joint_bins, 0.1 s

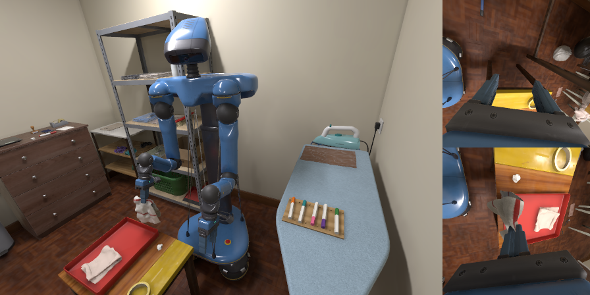R joints -14 -5 134 -5 -109 90, 424 -150 818, 34 0 -94, 92 20 33, 3. L joints 12 3 116 3 -101 -100, 495 287 772, 31 0 -95, 95 0 31, 71. Torso joints 560. Base. Camera 967 659 1476, -80 -45 -41, -46 89 -8

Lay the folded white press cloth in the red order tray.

134 132 124 131 127 111 0 128 128 128 128 128 128 193 128 128 128 128
